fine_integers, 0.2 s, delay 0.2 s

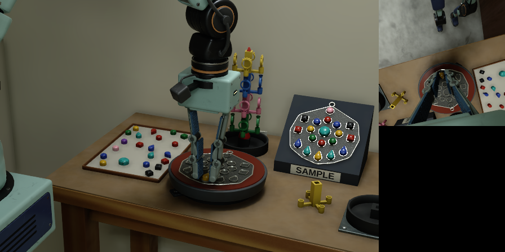R 428 -221 68, 0 0 -100, 6 100 0, 19. Base. Camera -564 -524 575, 88 30 -38, 33 -94 2
42762,-22127,6831,-920,-31361,-50,1913,0,0,0

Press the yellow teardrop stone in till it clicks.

42762,-22127,7531,-914,-31365,-50,14,-6,10,0
